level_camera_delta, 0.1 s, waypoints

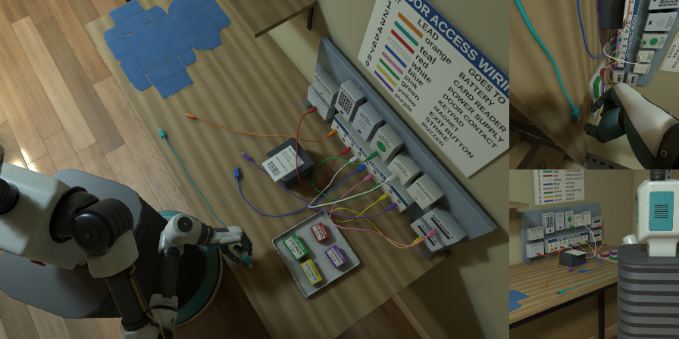R -88 1167 170, 44 65 -63, 82 0 57, 13, tips 15 27 124, 15 66 125, 6 43 75, -10 40 66, -21 39 60. Base. Camera 1216, -4 93 36, 100 5 0

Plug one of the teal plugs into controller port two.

R498506500501499500499t500500500i500501500m501500498r500500500l500500500 B500500500
